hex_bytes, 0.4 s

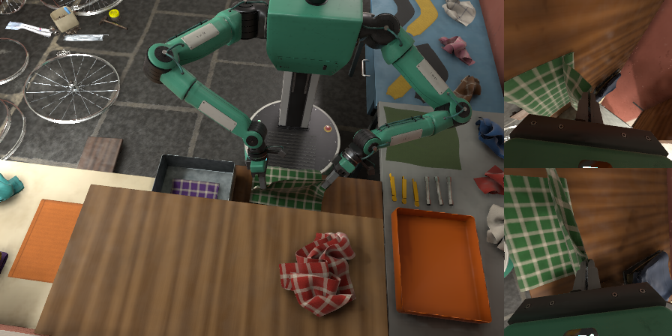R 30 1153 543, 14 88 -45, -13 -44 -89, 3. L 253 1154 541, -64 57 -52, -13 -74 -66, 2. Base. Camera 1277, -1 88 47, 100 1 0

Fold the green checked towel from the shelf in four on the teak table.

80CAA88598EA851832F408CCA648EB963860685FFF800800800
